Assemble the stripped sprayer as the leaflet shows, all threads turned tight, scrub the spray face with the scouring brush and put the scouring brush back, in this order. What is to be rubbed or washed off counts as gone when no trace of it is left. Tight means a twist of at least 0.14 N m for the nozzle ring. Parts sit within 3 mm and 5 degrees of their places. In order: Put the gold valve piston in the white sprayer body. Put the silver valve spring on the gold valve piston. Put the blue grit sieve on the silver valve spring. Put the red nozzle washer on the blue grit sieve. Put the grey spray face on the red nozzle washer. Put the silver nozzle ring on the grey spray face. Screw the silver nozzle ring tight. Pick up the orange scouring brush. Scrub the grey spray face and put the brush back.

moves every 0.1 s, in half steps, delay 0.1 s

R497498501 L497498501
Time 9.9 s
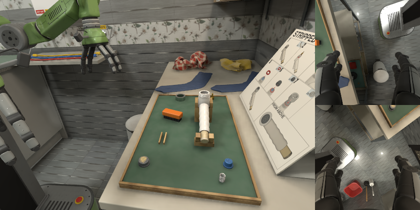C528 R428549322512599505568495427126t518426647i518574647m482574647r482426647e351517334 L442549422503599486408508538126t518574647i518426647m482426647r482574647e368514432

B504500495
B514499484
L501500498 B527497468
R508504497 B538496454
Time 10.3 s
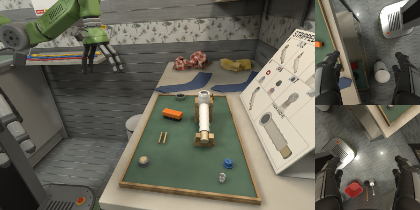C528 R428548319512599504566495425126t518426647i518574647m482574647r482426647e352516333 L445548419504599486409509541126t518574647i518426647m482426647r482574647e371514431

B546495445
B551494441
B550494442
B544495447
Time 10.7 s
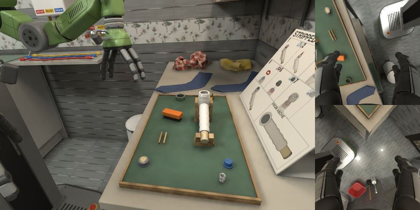C528 R437549299512599502553495415126t518426647i518574647m482574647r482426647e362517326 L470549395500599486417508555126t518574647i518426647m482426647r482574647e395514421

B533497459
B521498473
hold
hold
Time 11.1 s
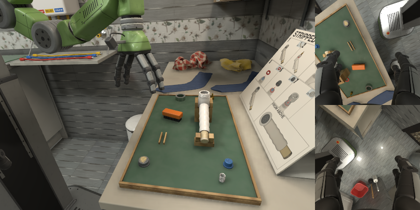C528 R439549285512599501544496410126t518426647i518574647m482574647r482426647e368516320 L483549376499599486423508564126t518574647i518426647m482426647r482574647e413514409

hold
hold
hold
hold
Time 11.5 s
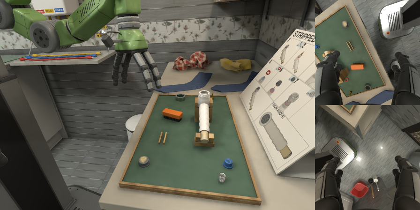C528 R437548286513599501544495410126t518426647i518574647m482574647r482426647e368517320 L481548378499599486423509563126t518574647i518426647m482426647r482574647e414514409

hold
hold
hold
hold
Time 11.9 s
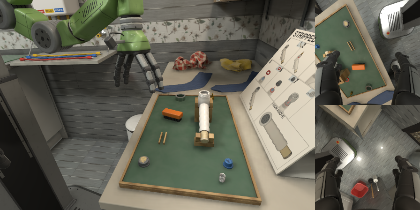C528 R439549285512599501544496410126t518426647i518574647m482574647r482426647e369517319 L482549377499599486423508563126t518574647i518426647m482426647r482574647e414514409

R497500501 L501498503500502500500t500499500i500501500m500501500r500499500
R500508500 L519500512501512498500t500494500i500506500m500506500r500494500
R500514500e500504500 L537502520501528494500t500488500i500512500m500512500r500488500e524504496
R500516500e497500501 L546504525503554486500t500489500i500512500m500512500r500488500e529512496
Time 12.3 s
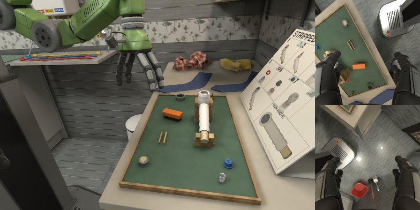C528 R438550285513599501544495410126t518426647i518574647m482574647r482426647e369517319 L484549379499599486427509568124t518570647i518430647m482430647r482570647e415513409

R497518501e497496501 L548504528504576482500t500491500i500511500m500511500r500489500e528508498
R497516501 L549504531506588478500t500494500i500511500m500511500r500489500
R496516503 L548506530508590479500t500495500i500511500m500511500r500489500
R497516501e499504502 L548508530510590480500t500495500i500511500m500511500r500489500e524504501
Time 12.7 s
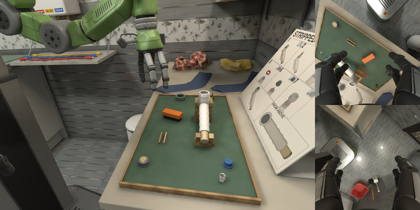C528 R438554285512599501544496410126t518426647i518574647m482574647r482426647e367517320 L495550385505599488475513596097t518558647i518445647m482445647r482555647e421515408

R499516502 L548508528512590481500t500493500i500511500m500511500r500489500e524502501
R498510499 L548510528512592479500t500492500i500511500m500511500r500489500
L548508528514590480500t500491500i500512500m500512500r500488500
L548510530515590483500t500491500i500512500m500512500r500488500
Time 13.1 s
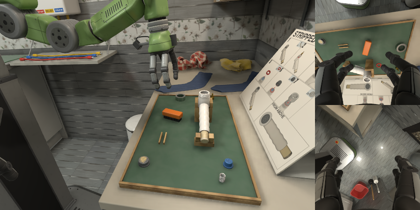C528 R438556285513599501544496410126t518426647i518574647m482574647r482426647e367518320 L506552391511599491541504591075t518549647i518458647m482458647r482542647e426514408

L548510530517590484500t500491500i500512500m500512500r500488500
L547512527518588482500t500492500i500512500m500512500r500488500
L547512527520590483500t500490500i500513500m500513500r500487500
L547512527521590484500t500488500i500513500m500513500r500487500
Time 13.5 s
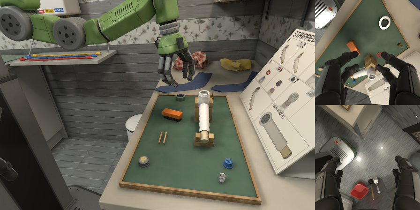C528 R438556285513599501544495410126t518426647i518574647m482574647r482426647e367518321 L517555397517598493588488547050t518538647i518472647m482472647r482528647e431513409

L547512527523588485500t500488500i500506500m500506500r500494500
L547514527525588486500t500487500i500505500m500505500r500495500
L547514527525588486500t500490499i500502499m500502499r500498499e522490506
L548514530527588486500t500492497i500514495m500514495r500486495
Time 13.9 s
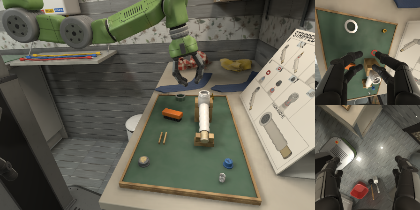C528 R438556285513599501544495410126t518426647i518574647m482574647r482426647e367518321 L527558403523597496595476482026t518523647i518482647m482482647r482518647e436512410

L547516527529588487500t500498500i500501500m500501500r500499500
L547518527530588488500t500496499i500505498m500505498r500495498
L547516527531586486500t500488496i500514494m500514494r500486494
L545516527533586487500t500498500i500496501m500496501r500504501
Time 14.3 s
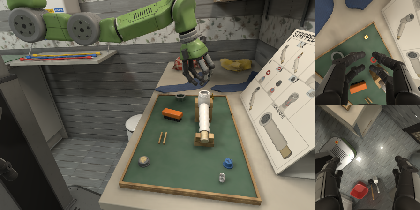C528 R438556285513599501544495410126t518426647i518574647m482574647r482426647e366518321 L538562409530595499562480424013t518517646i518488645m482488645r482512645e442510411

L545518527534584490500t500502502
L548522528529568492500
L550524529521550493500i500495502
L541526525513528495500r500501501
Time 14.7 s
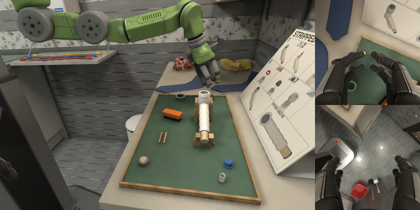C528 R438556285513599501544495410126t518426647i518574647m482574647r482426647e366518321 L549566415536593501512497401016t518516646i518484646m482484646r482516646e448510412

L529524519505510498500
R497500501 L513514509
hold
hold
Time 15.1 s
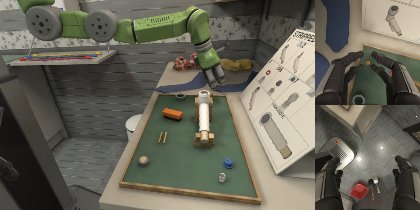C528 R439556286513599501544495410126t518426647i518574647m482574647r482426647e366518321 L555570418537593502504500400017t518516647i518483647m482483646r482516647e454509414

hold
L498498499
hold
hold
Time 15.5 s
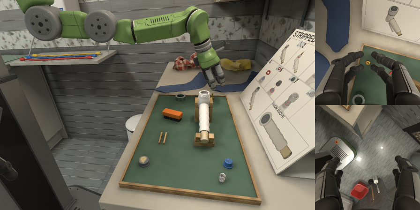C528 R438556286513599501544495410126t518426647i518574647m482574647r482426647e366518321 L555570418537593502504500400017t518516647i518483647m482483646r482516647e454509414

hold
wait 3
R496498498 L496496500
hold
Re506526496
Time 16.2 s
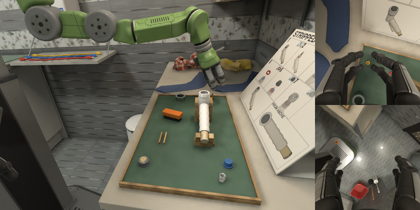C528 R438556286513599501544495410126t518426647i518574647m482574647r482426647e366518321 L554570418537593502504500400017t518516647i518483647m482483646r482516647e454509414

Re506526496
hold
L498500499
L502510496
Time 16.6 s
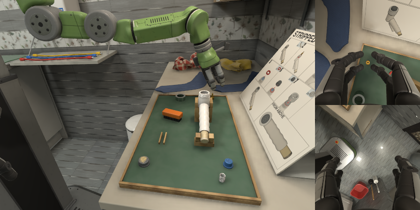C528 R438556285513599501544495410126t518426647i518574647m482574647r482426647e367519320 L554570418537593502504500400017t518516647i518483647m482483646r482516647e454509414

L504520495
Re505514498 L502522496e507502499
L500516500e504498500
L497516501
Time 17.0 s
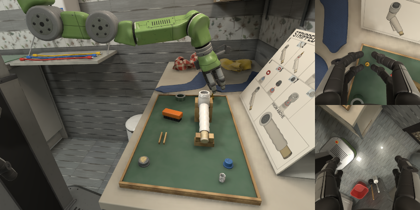C528 R438556285513599501544495410126t518426647i518574647m482574647r482426647e367520320 L555574418537593502504500400017t518516647i518483647m482483646r482516647e455510414

L497514501
L496514500
L498508499
hold
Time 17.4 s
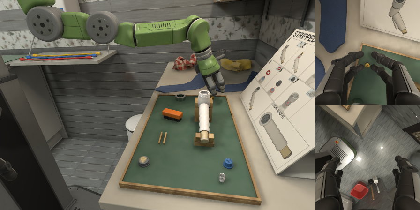C528 R438556285513599501544495410126t518426647i518574647m482574647r482426647e367521320 L555577418537593502504500400017t518516647i518483647m482483646r482516647e455511414

hold
hold
Lt500495500i500506500m500504500r500494500
hold
Lt500495500i500506500m500504500r500494500
